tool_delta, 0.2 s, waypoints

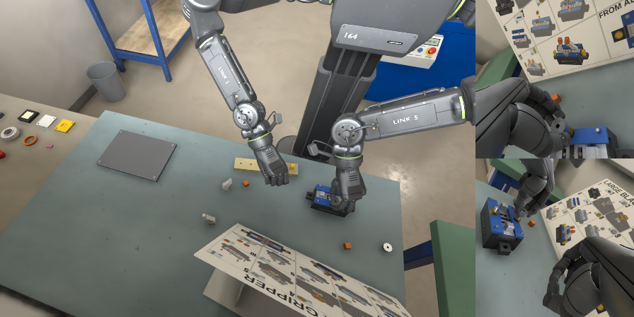R 103 598 313, 13 97 -18, 45 -22 -86, 0, tips 15 34 90, 17 43 91, 6 36 58, -9 35 51, -18 34 47. L 250 605 255, -3 100 -4, -21 3 98, 15, tips 13 -25 104, 20 -52 105, 4 -52 105, -8 -36 47, -18 -35 43. Base. Camera 677, -1 84 54, 100 1 0

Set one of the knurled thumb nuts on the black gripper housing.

R500500500t500501499i499499499r500500500l500499500 L500500504500500500486t501490497i499506498m500504498r501501501l500500500 B500500500
